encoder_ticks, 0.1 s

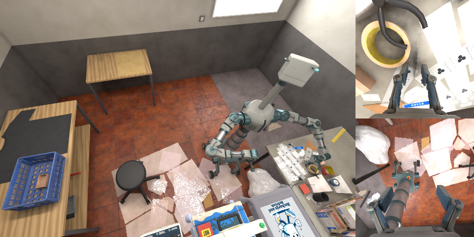R joints 76 49 -75 131 85 -97 80, 350 -161 705, 0 3 -100, 2 -100 -3, 96. L joints 44 76 -70 69 89 -62 -26, 378 635 487, -1 0 -100, -29 -96 0, 32. Torso joints 404. Base. Camera 679 -854 2041, -54 11 -84, 13 99 5
2918,2609,1193,3544,3017,942,2953,96,2547,2913,1251,2830,3065,1339,1751,32,404,0,0,2048

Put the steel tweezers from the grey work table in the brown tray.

2918,2609,1193,3544,3017,942,2953,96,2544,2906,1250,2820,3066,1343,1747,32,404,0,0,2048
